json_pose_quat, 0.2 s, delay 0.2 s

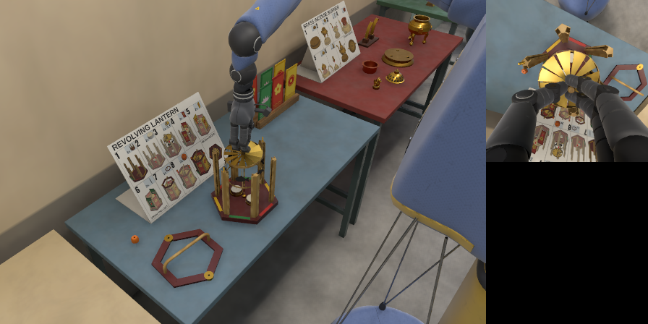R 656 86 253, -1 0 -100, -32 95 0, 0, tips 0 -9 175, 15 5 177, -15 7 177. Base. Camera -2 899 1078, 48 -59 -65, -78 -63 0
{"arm": {"position": [0.656, 0.086, 0.253], "rotation": [0.004, 0.163, -0.987, -0.001], "gripper": 0.000, "thumb": [0.000, -0.009, 0.175], "index": [0.015, 0.005, 0.177], "middle": [-0.015, 0.007, 0.177]}, "base": [0.000, 0.000, 0.000]}

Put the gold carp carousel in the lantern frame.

{"arm": {"position": [0.656, 0.086, 0.250], "rotation": [0.003, 0.161, -0.987, -0.001], "thumb": [0.000, -0.005, 0.174], "index": [0.015, 0.002, 0.176], "middle": [-0.015, 0.004, 0.176]}}
